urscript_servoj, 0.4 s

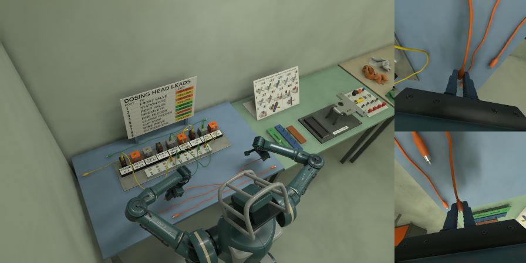R joints 109 74 -108 116 -103 105 -48, 386 -428 74, -2 -42 -91, 100 -5 0, 13. L joints 108 36 -107 113 -86 103 -17, 402 205 74, 1 42 -91, -100 2 0, 13. Torso joints 307. Base. Camera -211 456 1451, 53 -34 -77, -47 -88 7
servoj([1.9073, 1.2898, -1.8865, 2.0187, -1.8053, 1.8364, -0.8445]) # right
rq_move(225) # right
servoj([1.8842, 0.6323, -1.8653, 1.9794, -1.5030, 1.7892, -0.2964]) # left
rq_move(225) # left
set_torso([0.307])
set_base([0.000, 0.000, 0.0000])

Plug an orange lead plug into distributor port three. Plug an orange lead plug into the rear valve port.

servoj([1.9218, 1.2347, -1.8274, 1.9517, -1.6855, 1.8161, -0.7174]) # right
rq_move(230) # right
servoj([1.9162, 0.7441, -1.8096, 2.0187, -1.4993, 1.6754, -0.3702]) # left
rq_move(231) # left
